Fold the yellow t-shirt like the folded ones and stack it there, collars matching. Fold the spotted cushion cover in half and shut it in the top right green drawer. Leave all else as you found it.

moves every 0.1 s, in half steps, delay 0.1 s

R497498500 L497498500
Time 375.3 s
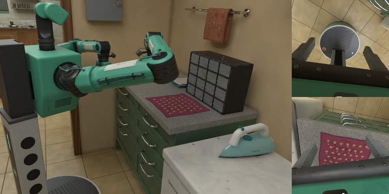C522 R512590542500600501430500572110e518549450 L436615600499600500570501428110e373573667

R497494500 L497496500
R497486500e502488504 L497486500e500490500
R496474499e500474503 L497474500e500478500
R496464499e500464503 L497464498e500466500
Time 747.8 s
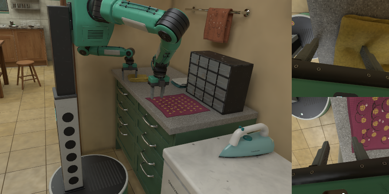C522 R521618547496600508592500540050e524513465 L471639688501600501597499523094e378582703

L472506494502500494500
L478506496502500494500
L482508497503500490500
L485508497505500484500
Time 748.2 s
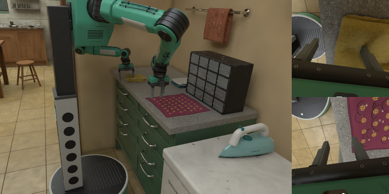C522 R521618547496600508592500540050e525513465 L466640687507600502597493523094e371580703

L485508497505500479500
L487508498505500476500
L487508498507500473500
L488508499508500471500
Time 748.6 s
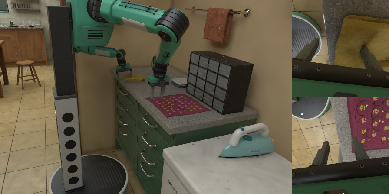C522 R521618547496600508592500540050e525513465 L464641686522597505595477522094e361577701

L491506499506500472500
L492506497506500472500
L491508499506500475500
L492510497506500478500
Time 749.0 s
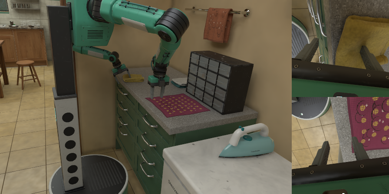C522 R521618547496600508592500540050e525513465 L462643686542590510588457521094e349573696

L493510500506500478500
L491512499506500475500
L491510499506500475500
L492506497506500478500
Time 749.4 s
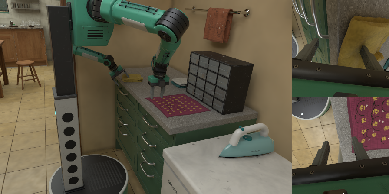C522 R521618547496600508592500540050e525513465 L461645686557581514578441519094e341572689

L494502498506500478500
L493502500505500476500
L493504500505500476500
L493506500506500478500
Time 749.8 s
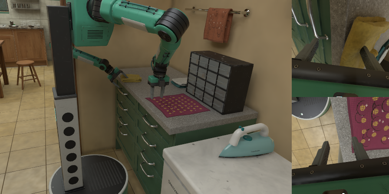C522 R521618547496600508592500540050e525513465 L460646685571569517567427516094e335573678

L494506498506500482500
hold
hold
hold
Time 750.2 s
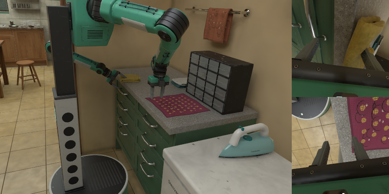C522 R521618547496600508592500540050e525513465 L459648685579559519557419513094e332575667

L499500502
hold
L497502500
L498504499
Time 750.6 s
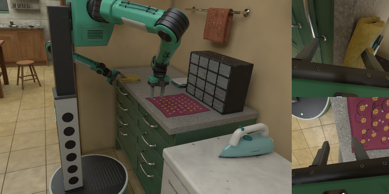C522 R521618547496600508592500540050e525513465 L459648685579559519557419513094e332575667

L498504499
L497502500498500499500
L493502500499500494500
L490504500501500491500
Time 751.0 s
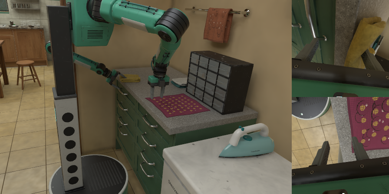C522 R521618547496600508592500540050e525513465 L459648685579558519556419514094e333575667

L488504499501500491500
L488502499501500491500
L487502498503500490500
L487502498503500490500
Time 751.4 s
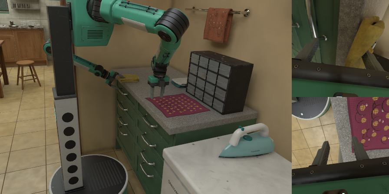C522 R521618547496600508592500540050e525513465 L457649685583552519550414513095e331575661

L488502499501500491500
L490502500503500492500
hold
L496500499501500498500
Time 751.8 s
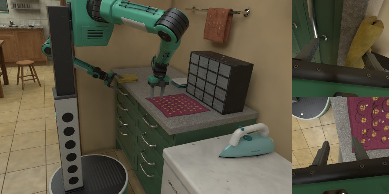C522 R521618547496600508592500540050e525513465 L455649684587546520545411511095e331576654

hold
hold
L502494501501500491487
L503490502504500481476
